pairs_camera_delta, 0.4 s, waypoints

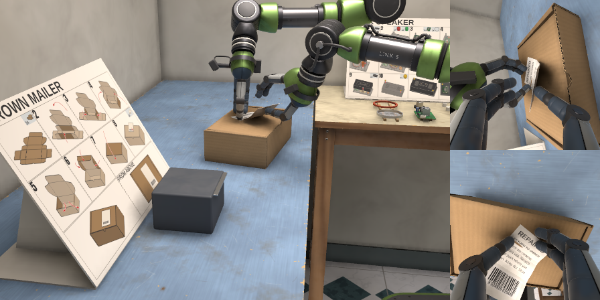R 39 -102 1278, -4 92 38, 6 -38 92, 32, tips 0 -26 146, 12 24 147, -12 24 147. L 103 -119 1219, -60 22 77, 32 95 -1, 28, tips 0 23 145, 12 -22 147, -12 -22 147. Base. Camera 1252, -1 -94 -35

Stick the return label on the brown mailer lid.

R: position x=+1 y=+6 z=+4 rotation rx=+0.4 ry=+0.1 rz=-0.1 grip=-3 thumb thumb_x=+0 thumb_y=+3 thumb_z=+0 index index_x=+0 index_y=+0 index_z=+0 middle middle_x=+0 middle_y=+0 middle_z=-1 | L: position x=-1 y=+3 z=+0 rotation rx=-1.1 ry=+2.2 rz=-0.7 grip=-1 thumb thumb_x=+0 thumb_y=+0 thumb_z=+0 index index_x=+0 index_y=+0 index_z=+0 middle middle_x=+0 middle_y=+0 middle_z=+0 | base forward=+0 left=+0 turn_left=+0.0
